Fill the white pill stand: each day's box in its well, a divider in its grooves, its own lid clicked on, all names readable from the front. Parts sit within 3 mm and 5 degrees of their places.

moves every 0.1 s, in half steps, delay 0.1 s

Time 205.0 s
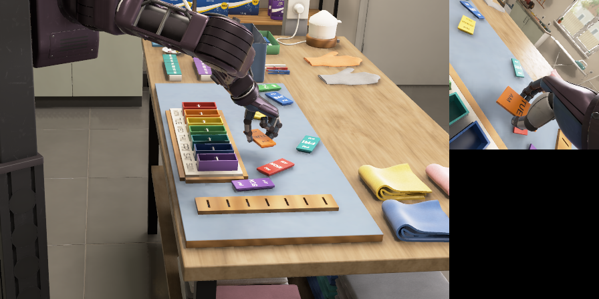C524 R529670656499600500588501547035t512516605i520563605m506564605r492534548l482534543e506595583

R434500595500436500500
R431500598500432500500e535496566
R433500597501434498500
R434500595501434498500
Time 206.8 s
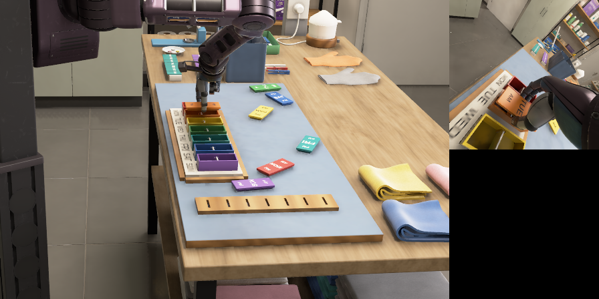C524 R494672708500600500485500599035t512516605i520563605m506564605r492534548l482534543e520589635

hold
hold
hold
R495506504
R495512506500498500500
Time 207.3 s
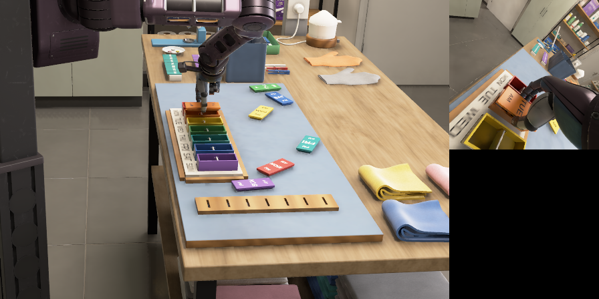C524 R494672708500600500485500599035t512516605i520563605m506564605r492534548l482534543e520590635

R496514505
R497510500
R497508500
R497506500
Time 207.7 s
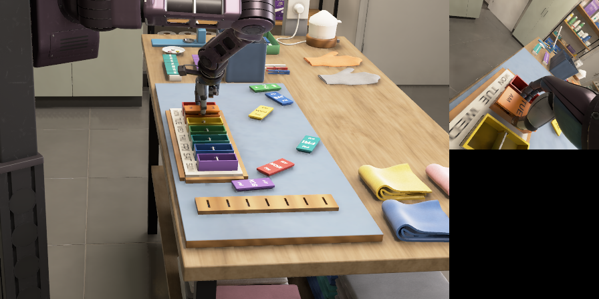C524 R493675708500600500484500599035t512516605i520563605m506564605r492534548l482534543e520592636

R497504500
R497504500
hold
hold
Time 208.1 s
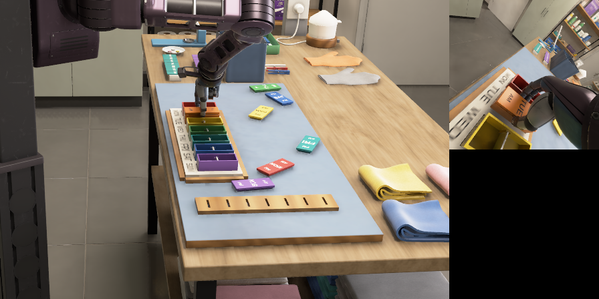C524 R493676708500600500484500599035t512516605i520563605m506564605r492534548l482534543e520593636

Rt502516497i500492499m499493499r500501499l500501499
hold
hold
Rt501508498i500496499m500496499
